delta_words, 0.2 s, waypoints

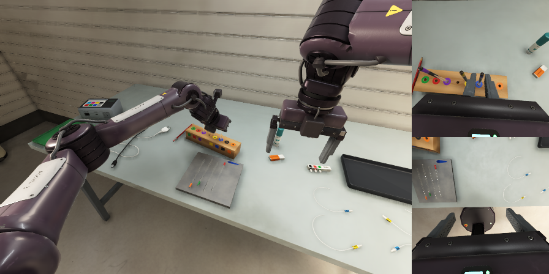R 213 297 317, 0 100 0, 95 0 -30, 110. L 64 437 613, 36 75 55, 84 0 -55, 17. Camera 1351, 0 62 78, 100 0 0

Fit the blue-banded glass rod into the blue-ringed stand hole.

R right 0 tipaway 0 L left 15 up 15 near 23 tipaway 0
